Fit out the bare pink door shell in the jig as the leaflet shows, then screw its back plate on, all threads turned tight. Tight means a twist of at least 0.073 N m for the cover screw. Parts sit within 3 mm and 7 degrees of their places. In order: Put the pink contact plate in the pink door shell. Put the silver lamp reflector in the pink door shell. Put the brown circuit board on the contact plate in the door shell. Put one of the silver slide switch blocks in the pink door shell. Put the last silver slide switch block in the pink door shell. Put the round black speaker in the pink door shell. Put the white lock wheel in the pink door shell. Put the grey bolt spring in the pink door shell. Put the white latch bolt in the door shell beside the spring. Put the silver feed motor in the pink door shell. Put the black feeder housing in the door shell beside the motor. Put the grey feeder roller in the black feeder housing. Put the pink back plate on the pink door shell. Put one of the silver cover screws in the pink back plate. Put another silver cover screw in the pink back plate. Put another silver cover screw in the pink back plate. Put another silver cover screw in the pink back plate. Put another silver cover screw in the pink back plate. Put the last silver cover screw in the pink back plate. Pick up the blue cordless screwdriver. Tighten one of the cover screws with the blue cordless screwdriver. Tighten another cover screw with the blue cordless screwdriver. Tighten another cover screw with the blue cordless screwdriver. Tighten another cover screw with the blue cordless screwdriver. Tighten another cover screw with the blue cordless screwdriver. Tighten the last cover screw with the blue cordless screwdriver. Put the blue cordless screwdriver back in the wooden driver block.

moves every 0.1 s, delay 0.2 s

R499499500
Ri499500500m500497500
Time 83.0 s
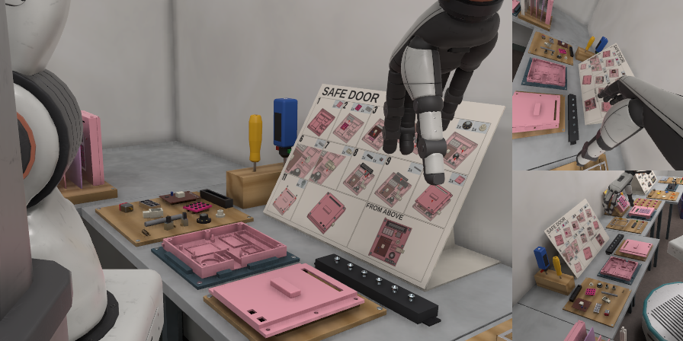C514 R548536416501600500498500600136t521485675i530648677m506649678r482650673l460647646e460433366

Ri497500500m500473498r500485502l500497502
Ri494500500m501438479r501441491l502469509
Ri493500499m502425446r502418458l509424494
Rm503449441r503434425l510416453
Rm502481460r502473443l505453435
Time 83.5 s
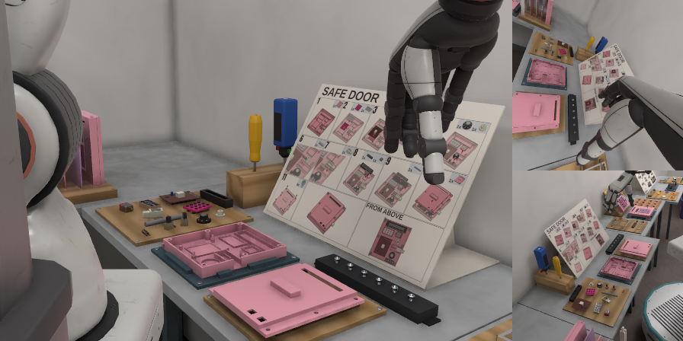C514 R548536416501600500499500600116t521484675i525648677m506596664r483603668l462623654e460433366

Rm501496486r501495474l502490452
Rm500499491r501500496l500500485
Rr501500497l501500497
Rr500500497l501500497 B501503500
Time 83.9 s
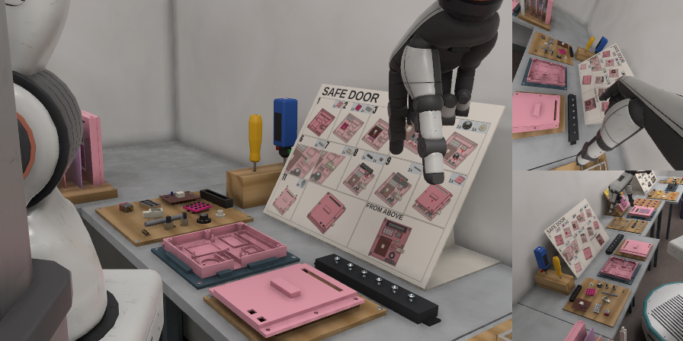C514 R548536416501600500499500600097t521484675i522643678m509562610r486556600l470555588e460433366

Rr500500497l501500497 B504511500
Rr500500497l500500498 B507521500
Rr500500497 B511531500
B514540500
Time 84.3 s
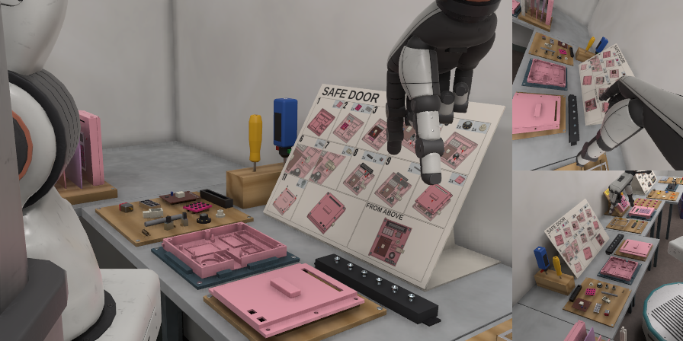C514 R545536417500600500499500600097t521484675i522643678m509562606r486557597l470555586e455433368

R499500501 B517548501
Rr500501499 B519554501
B521559500
B521561500
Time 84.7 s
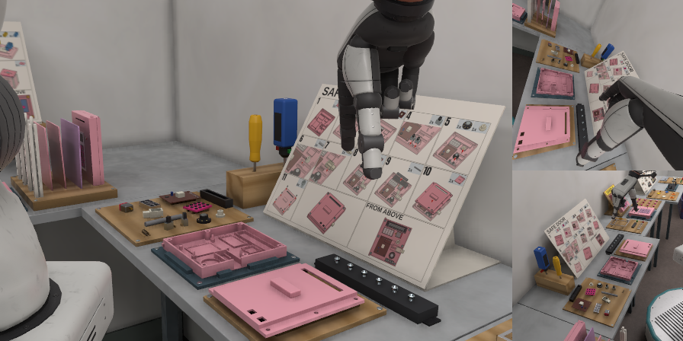C514 R527536424500600500498500600097t521484675i522643678m509562606r486557594l470555585e435433375

B521561501
B521560501
B521557500
B519552500
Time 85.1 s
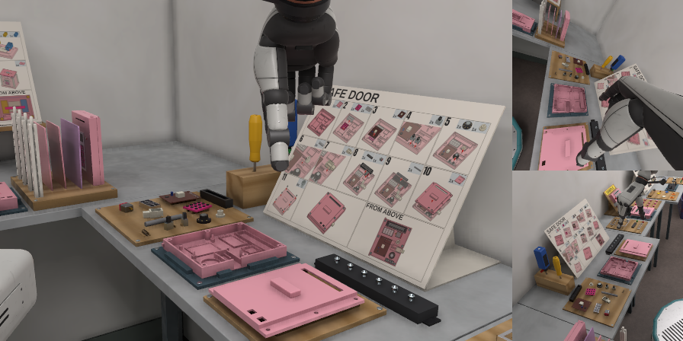C514 R496536434501600500498500600097t521484675i522643678m509562606r486557594l470555585e407433384

B516546501
B513538501
B510528500
B507519500
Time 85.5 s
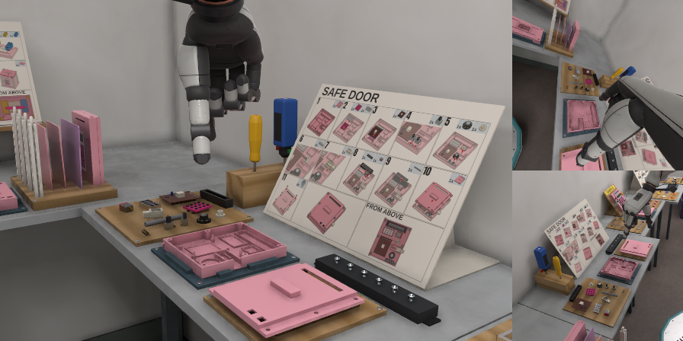C514 R476536441501600500498500600097t521484675i522643678m509562606r486557594l470555585e386433391

hold
hold
hold
hold
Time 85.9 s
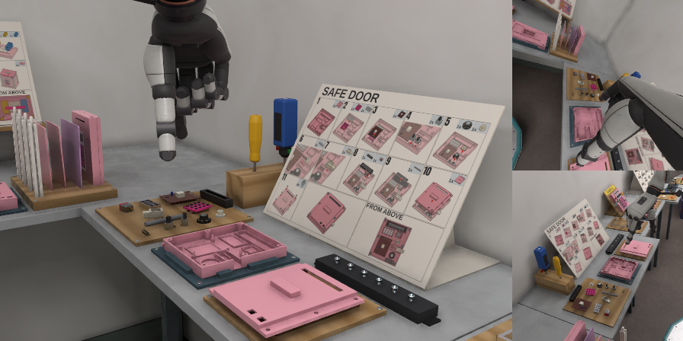C514 R470536443501600500498500600097t521484675i522643678m509562606r486557594l470555585e381433393

hold
R499499506500498500500t500501500i499500500
R500499515500495500500t500507501i500495500
R500500527500491500500t500512501i500490500
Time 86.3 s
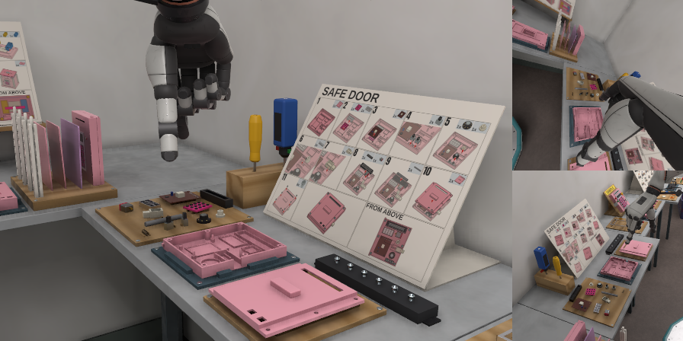C514 R470536443501600500498500600097t521484675i522643678m509562606r486557594l470555585e382433393

R500500537500488500500t500515501i500489500
R500500546500485500500t500513500i500489499
R500499553501483500500t500512500i500489500
R500499557501481500500t500512500i500489500
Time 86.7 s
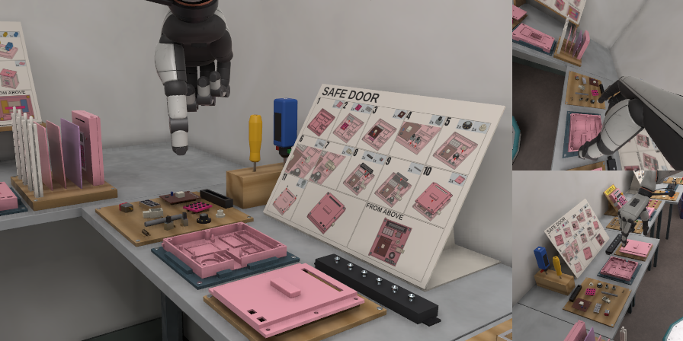C514 R471536460501600499479501598072t522502677i521629678m509562606r486557594l470555585e391435398

R500499556501481500500t500512500i500487498
R500500554501482500500t500511500i500488494
R501500555502482500500t500509496i501488485
R501499555502482500500t500509489i502489481
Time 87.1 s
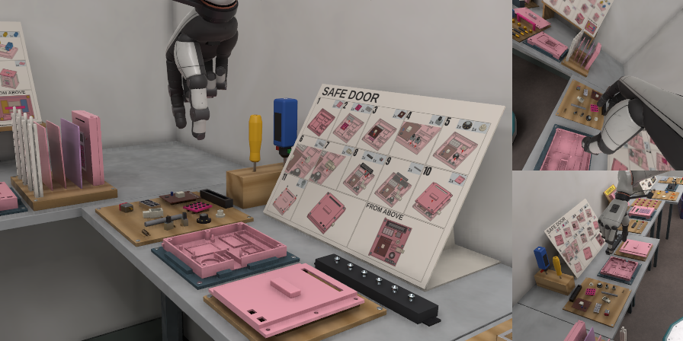C514 R471536482500600499455501589051t522515677i521613676m509562606r486557594l470555585e405443411

R500499555501482500500t501510483i502491487
R500499548501485500500t500505489i501497495
R500499541501487500500t500504490i500498499
R500499529501490500500t501504494
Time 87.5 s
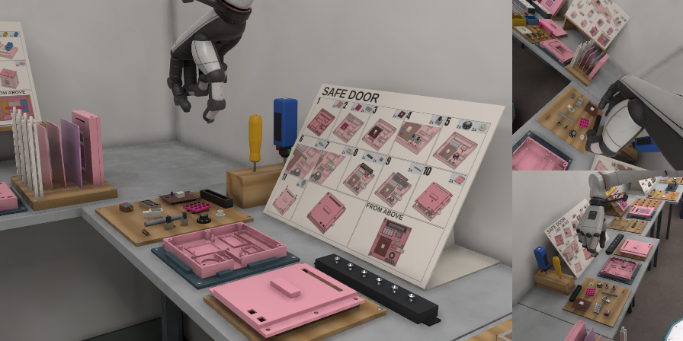C514 R472536508500600499430501572029t523530661i524599657m509562606r486557594l470555585e417457428

R500500517501494500500
R500498507t501503499
Rt499500501i500498499m500500499l500500499
Rt500503501i501494498m500500496r500500497l500501497
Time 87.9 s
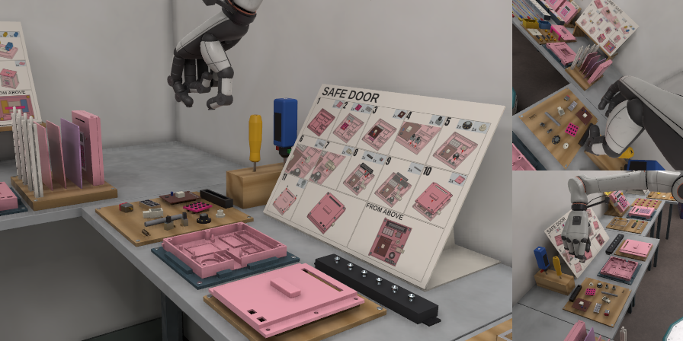C514 R472536518500600499423501564025t523534655i524598656m509562606r486557594l470555585e421468436

Rt501501499i500501500m500501500r499500500l500501500
Rt501501499i500502501m500500502r500500501
R499499499l501500501
hold
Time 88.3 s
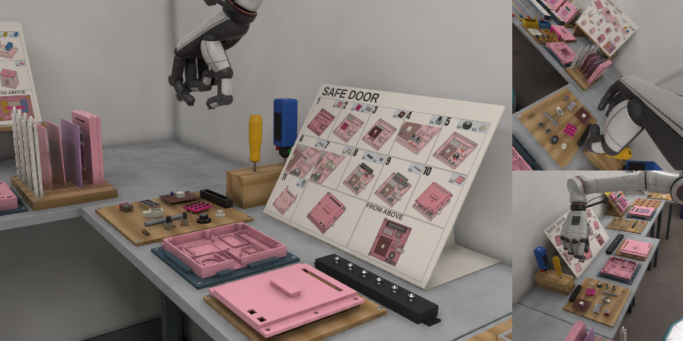C514 R472535518500600500423500564022t524535655i524596656m509562604r486557593l469556584e421467435

R499498498
hold
hold
hold
R498500499
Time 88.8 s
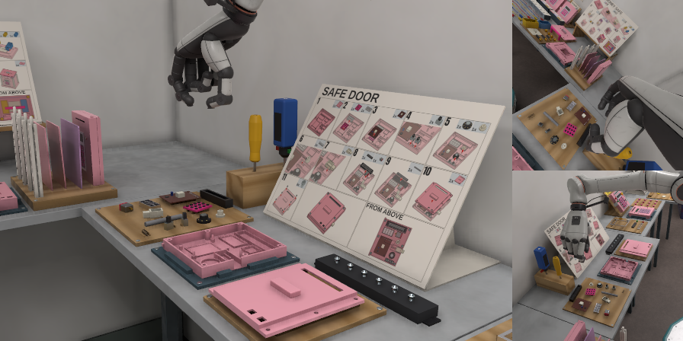C514 R472535518500600500423500564023t524535655i524598656m509562606r486557594l470556584e421467435

R498504499e499505500
R499510499e500512500
R499516499e500518500
R499520499e500520500
R499524499e500520500
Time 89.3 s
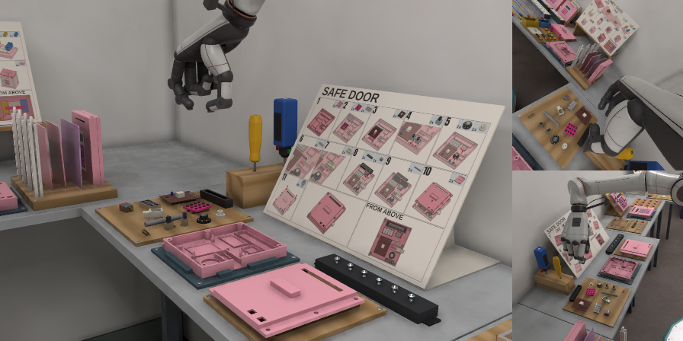C514 R472540518500600500423500564023t524535655i524598656m509562606r486557594l470556584e421472435

R499522499e500519500
R499517499e500518500
R499516499e500518500
R499517499e500518500
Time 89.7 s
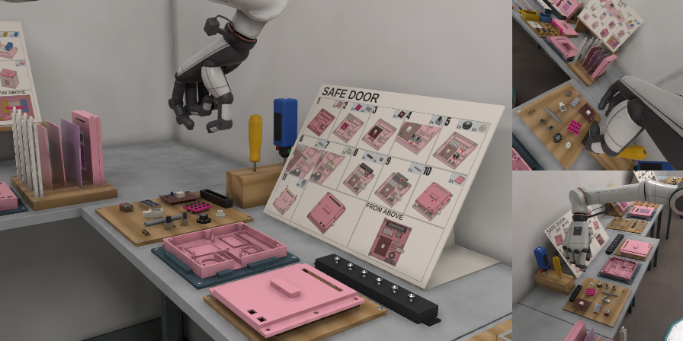C514 R472550518500600500423500564023t524535655i524598656m509562606r486557594l470556584e421480435

R499517499e500518500
R499516499e500519500
R499518499e500519500
R499517499e500518500
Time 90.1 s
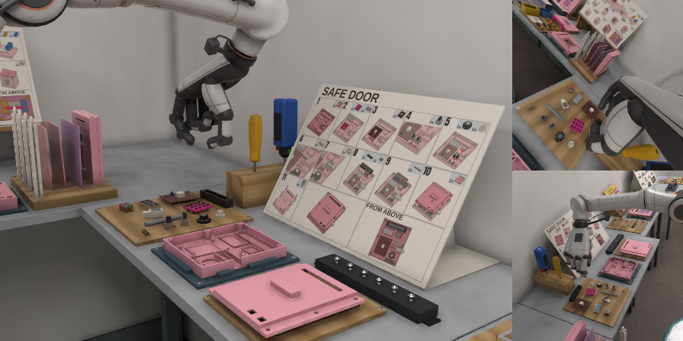C514 R472558517500600500423500564023t524535655i524598656m509562606r486557594l470556584e421488435

R499518499e500518500
R499516499e500518500
R499516499e500519500
R499517499e500519500
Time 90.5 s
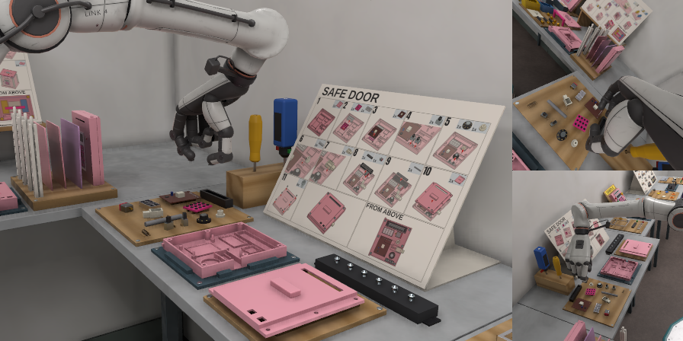C514 R472567517500600500423500564023t524535655i524598656m509562606r486557594l470556584e421496435

R499518499e500519500
R499517499e500519500
R499516499e500519500
R499513499e499519500
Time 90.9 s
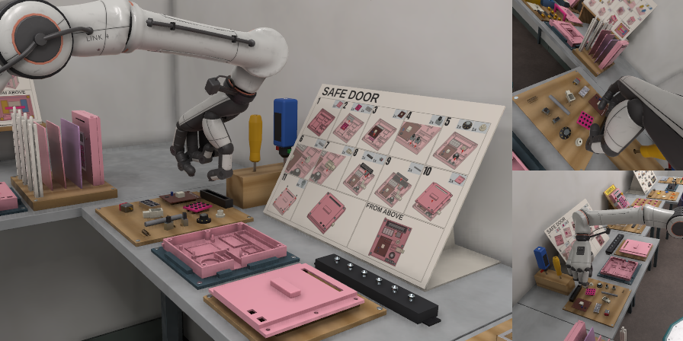C514 R472575517500600500423500564023t524535655i524598656m509562606r486557594l470556584e421505435

R499508500e499515500
Re500507500
R499500499
hold
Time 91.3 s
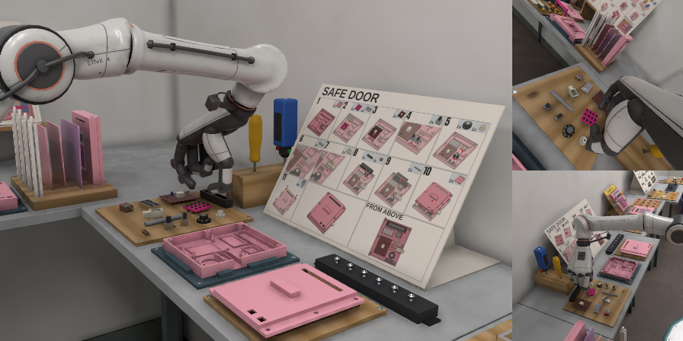C514 R472579518500600500423500564023t524535655i524598656m509562606r486557594l470556584e421511435

hold
hold
hold
hold
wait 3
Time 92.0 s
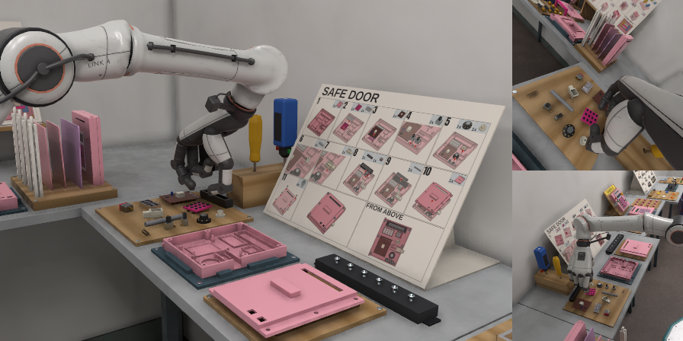C514 R472579517500600500423500564023t524535655i524598656m509562606r486557594l470556584e421511435

R497501499
R495504498
R493508497
R492512497
R492513498501499500500
R494511498
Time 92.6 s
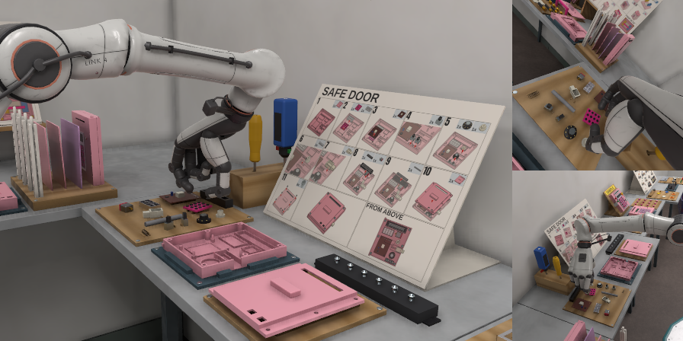C514 R470582517500600500423500564023t524535655i524598656m509562606r486557594l470556584e420509434

R496507498
R498504499
hold
hold
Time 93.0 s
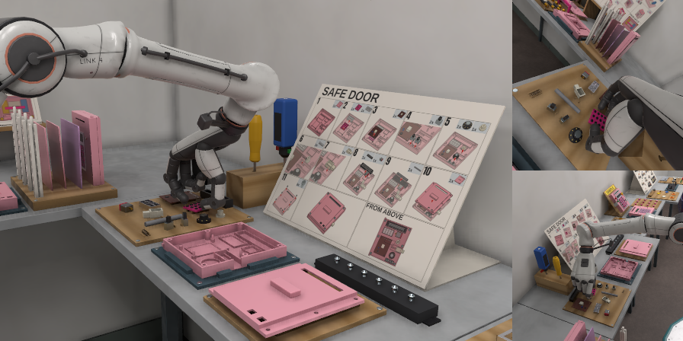C514 R468587516500600500423500563023t524535655i524598656m509562606r486557594l470556584e419508434

R499499499
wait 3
Rt500506500i500495500
hold
Ri500495500
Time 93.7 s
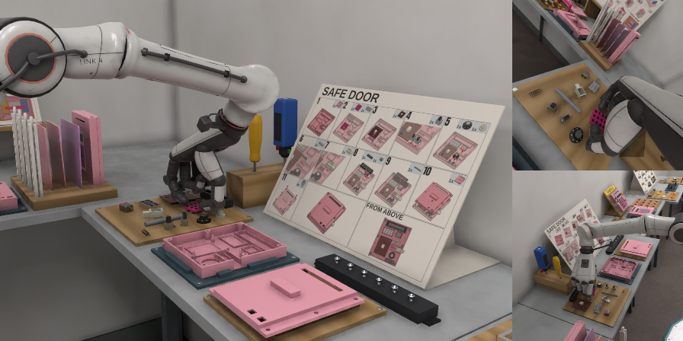C514 R468588516500600500423500563021t524537655i524596656m509562606r486557594l470556584e419508434

Rt500499499i500499499
Rt501501498i501497498m500500497r500500497l500500498
Rt501502498i501497498m500499495r500500496l500500496
R499498499t500503499i500497499r500500496
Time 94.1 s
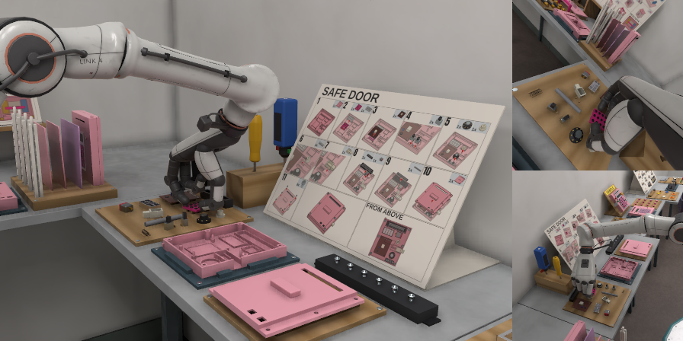C514 R468587517500600500423500563018t524538654i524594656m509562605r486557593l470556584e419508434

R499496499m500500495r500500496l501501496
R499492499m500500495r500500496l501501497
R499489500t500504499i500496499m500500496r500501496l501501497
R500486497500501500500m500500496r499501496l500501497
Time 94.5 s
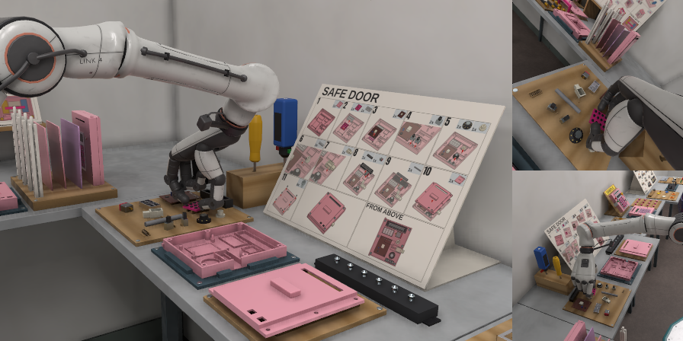C514 R468585516500600500423500563017t524538654i524593656m509561597r486557587l470557578e419507434

R501485492
R502486483501503500500m500501497r499501497l500501497
R503489472501505501500
R506492459501506502500m500502498r500502498
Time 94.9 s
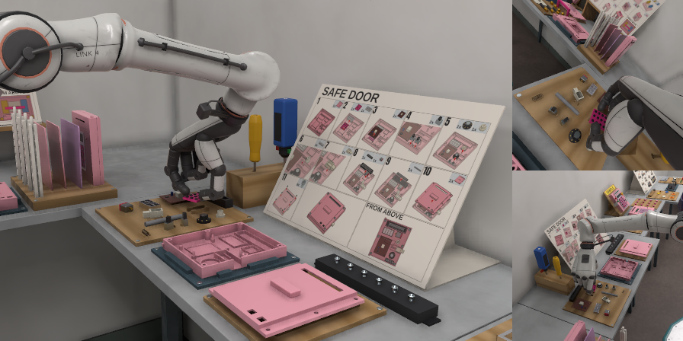C514 R469580512500600501425499566018t524538654i524593656m509562593r486558582l469558575e417504431

R508496449501508502500
R508498443502509502500
R508499440502509502500
R508500443501509502500
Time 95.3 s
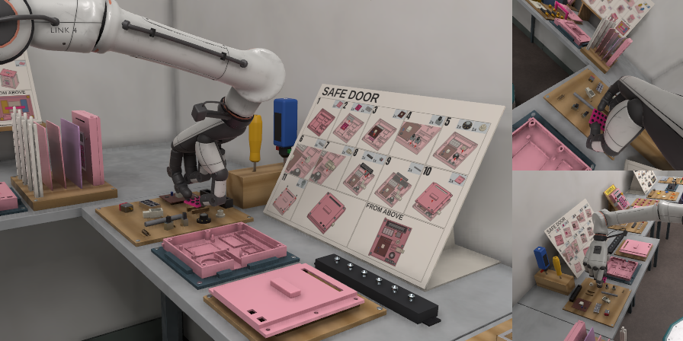C514 R472579492498600504432495574019t524538654i524593656m509563592r486560581l469559574e413494418

R508502446500508502500
R506505456500506502500
R504508467500505501500
R503510479499503501500
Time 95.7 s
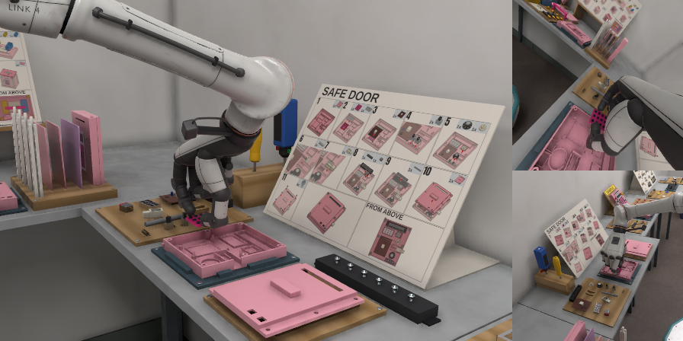C514 R475580470496600508442491581019t524538654i524593656m509563592r486560581l469559574e409488406

R501511490499501501500
R500510496
R500507499
R499503500
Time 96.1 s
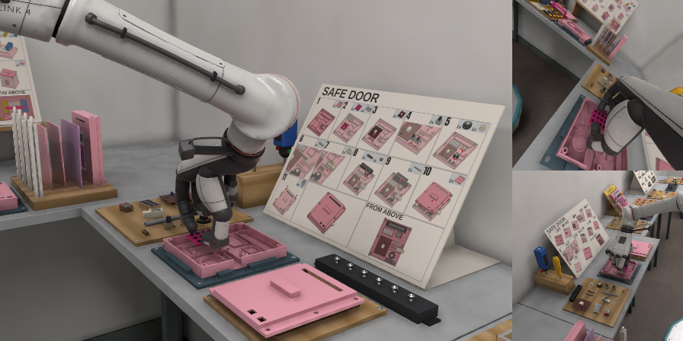C514 R476585464495600508445491583019t524538654i524593656m509563592r486560581l469559574e410488404

hold
R499499500
hold
hold
hold
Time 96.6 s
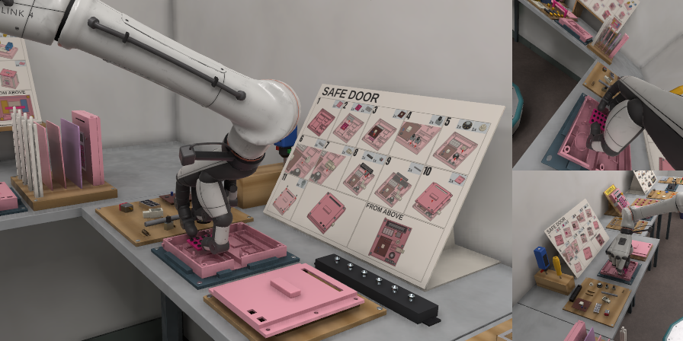C514 R476586464495600508445491583019t524538654i524593656m509563592r486560581l469559574e410488404

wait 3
R499500500499501502500
R499501500499501504500
R500501500499500503500
R500501499
R499501500500500501500
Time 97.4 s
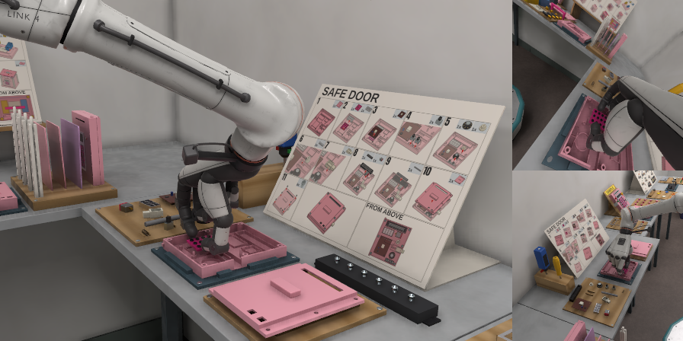C514 R476586464491599506445490583019t524538654i524593656m509563592r486560581l469559574e412490405

R499501500
R499501500
R499501500
R499499500
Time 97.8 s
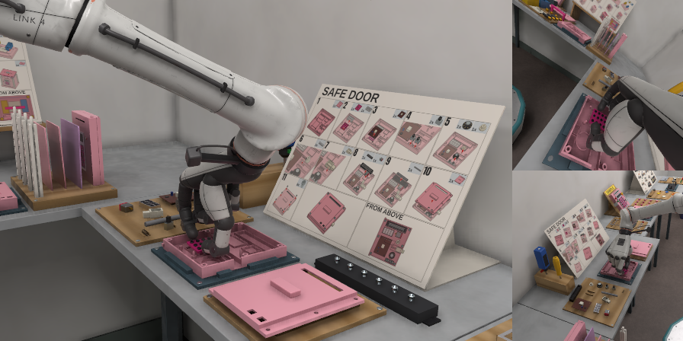C514 R476587464490599506446490583019t524538654i524593656m509563592r486560581l469559574e413490405

hold
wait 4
Rt501503499i501497499
Rt500501500i500499500
Rt500499500i500501500
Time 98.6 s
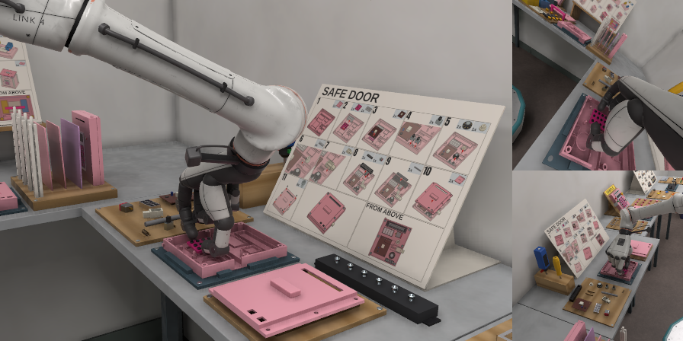C514 R476587464490599506446490583019t524538654i524593656m509563592r486560581l469559574e413490405

hold
Rt500497500i500502500
Rt500498500i500503500m500499506r500499503l500499502
Rm500499508
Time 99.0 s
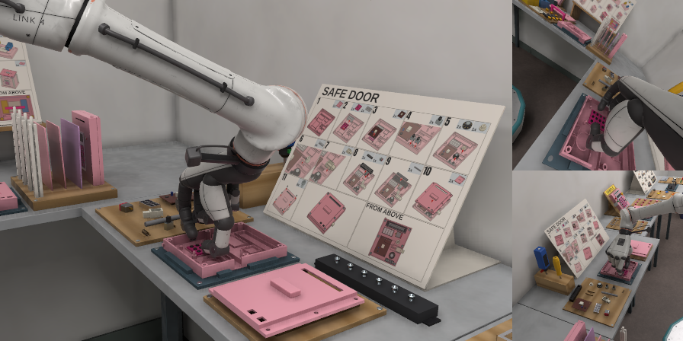C514 R476587464490599506446490583020t524537654i524595656m509563592r486560581l469559574e413490405

Rm500499507l500499502
Rr500499503l500499502
Rl501500502
Rr500500503l501500502
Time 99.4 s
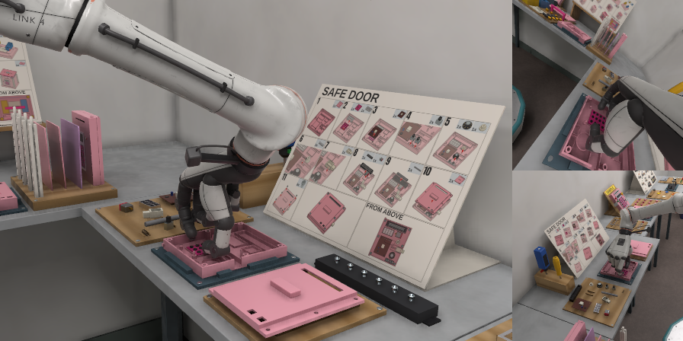C514 R476587464490599506446490583022t524536654i524597656m509562600r486558586l469557577e413490405

Rr500500503l501500502
Rl500499502
hold
hold
hold
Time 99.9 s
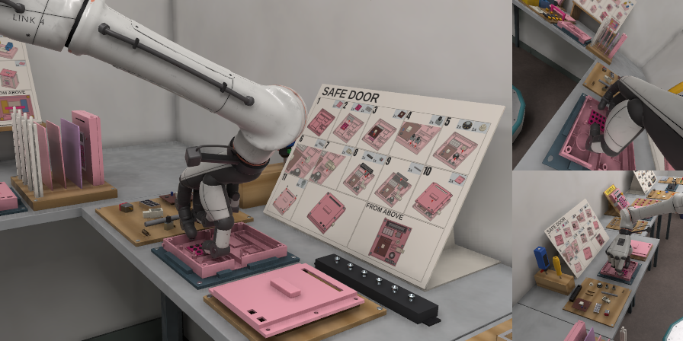C514 R476587464490599506446490583022t524536654i524597656m509562600r486558589l469556580e413490405

hold
hold
R499500500
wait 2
R499496500
R499492501
R498486502500501500500m500500502r500500502l501500502
R498483502500502500500m500500503r500500503
R498488501m500500504r500500503l501500502
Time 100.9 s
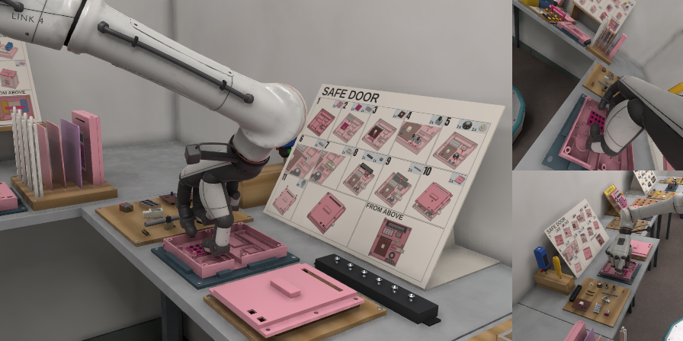C514 R476584464490599506446489584022t524536654i524597656m509562601r486558590l469556581e412489405

Rr500499502l500500502
Rm500500502r500499502l500500502
hold
R498498501500501500500t500503500i500497500l501499501
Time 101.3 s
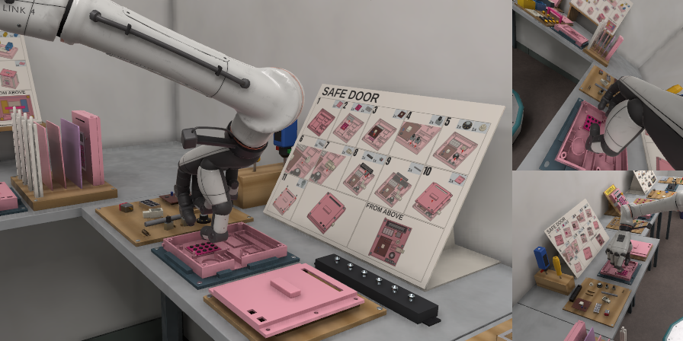C514 R475581464490599506447490584022t524536654i524597656m509562605r486557593l470556583e411488405

R494494509500508499500t500505500i500495500
R488490520499515499500i500495500
R481491530498523498500t500503500i500496500
R477496538498529497500
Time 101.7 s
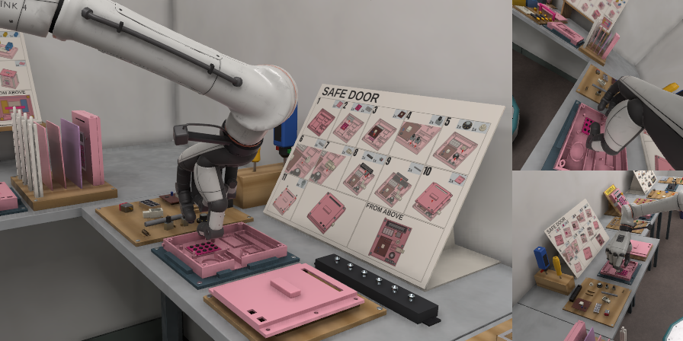C514 R472579471492599506461491592015t524540654i524592657m509562605r486557594l470555584e406486404

R476498540499531497500t500502500
R476499540499532497500t500499500i500498499
R478499535499529497500i500499500
R481499530500524498500t500501500i500498500
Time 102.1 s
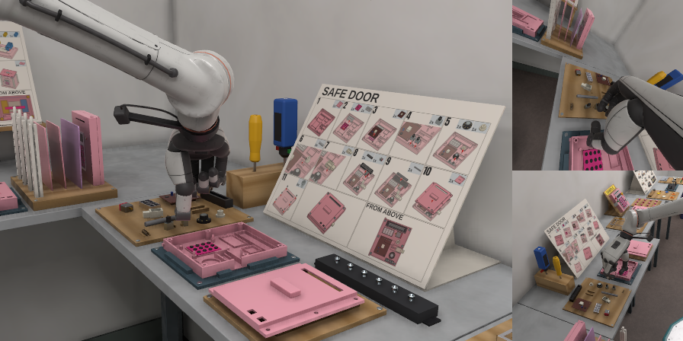C514 R463579488497600504507496600013t524541654i525591656m509562605r486557594l470555584e388479402

R483499527500521498500t501506498i501494498m500500497r500501497l500501498
R485500525500519498500t500502500i500498499m500500501r500501500l500501500
R487499522500516498500i500501501l500500501
R489499519500514498500
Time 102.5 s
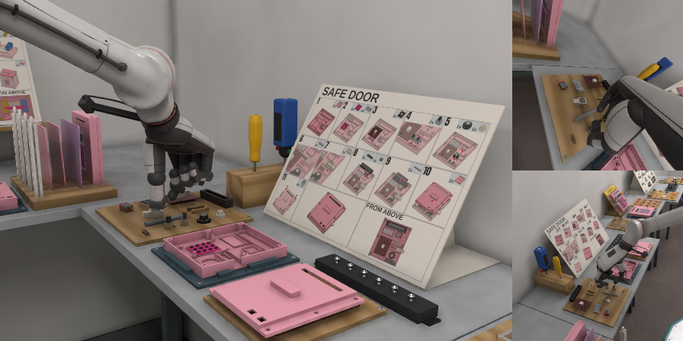C514 R457579498498600503534498594008t525545653i525587655m509561603r486557592l470556583e379477401

R489499518499514499500i500501500
R489500518499513499500
R490500518499513499500
R489501518499513499500
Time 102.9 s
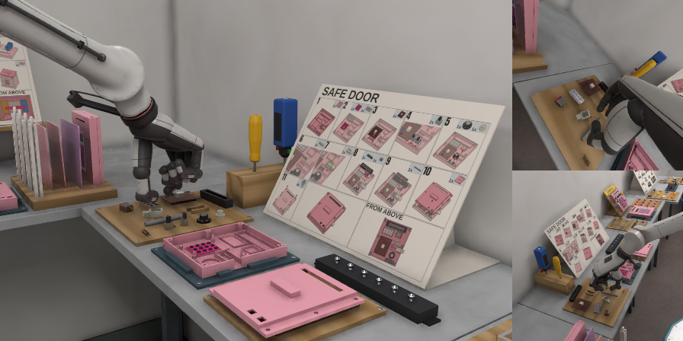C514 R452579506500600502553499585011t524543654i525590656m509561606r486557594l470555585e377477402

R490501518500513499500
R490501518500513500500
R492501514499511500500
R494501509499507500500
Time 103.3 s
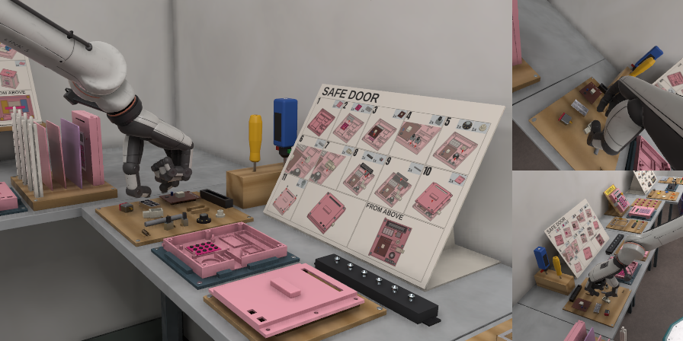C514 R448580515500600501571500570011t524543654i525590656m509561606r486557594l470555585e377477406

R497500504500503500500
hold
hold
hold
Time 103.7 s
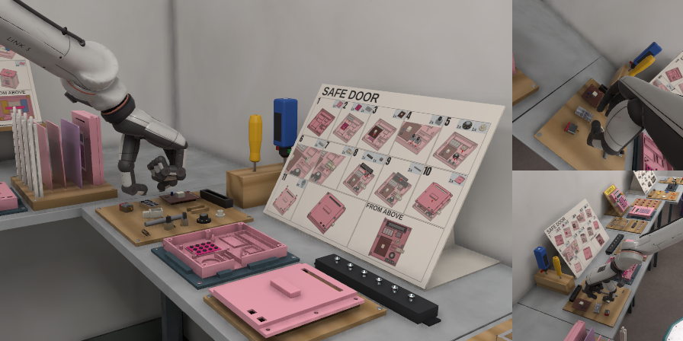C514 R447580517500600500574500567011t524543654i525590656m509561606r486557594l470555585e377478408

hold
hold
R501499499
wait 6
R499502501
R498505503
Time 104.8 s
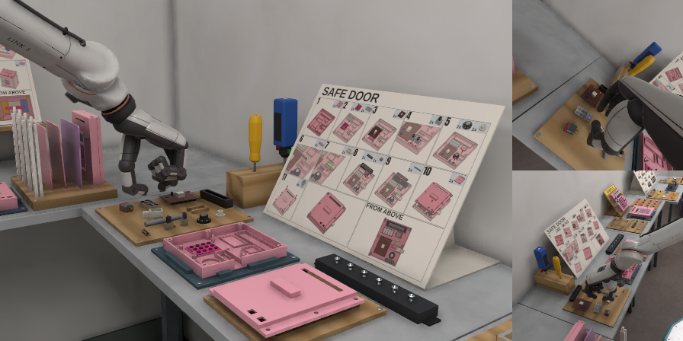C514 R447580517500600500574500567011t524543654i525590656m509561606r486557594l470555585e377478408

R498508505
R498511506
R498512505
R498512504
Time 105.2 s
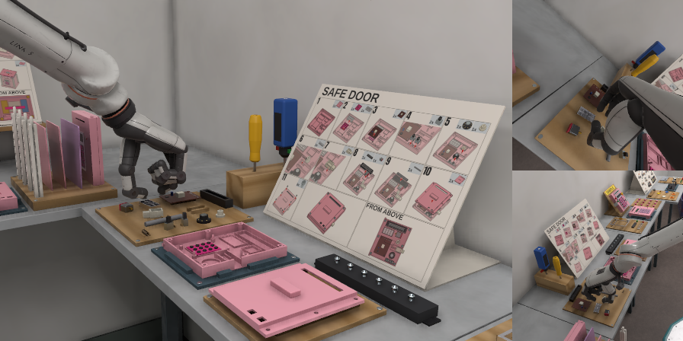C514 R447584519500600500574500567011t524543654i525590656m509561606r486557594l470555585e378479411

R499508502
R500504501
R500501499
R500500499
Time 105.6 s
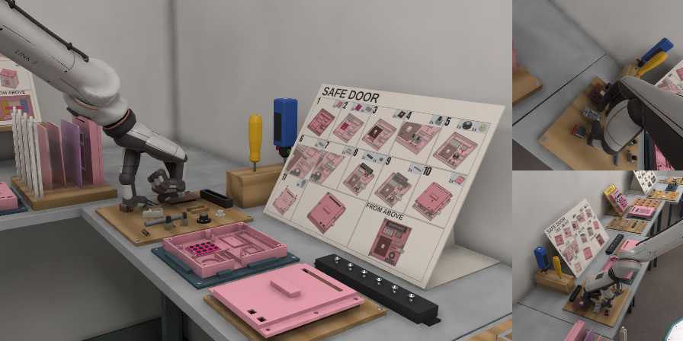C514 R446588521500600500574500567011t524543654i525590656m509561606r486557594l470555585e379479413

hold
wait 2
Rt500505500i500495500
hold
Rt500504500i500495500
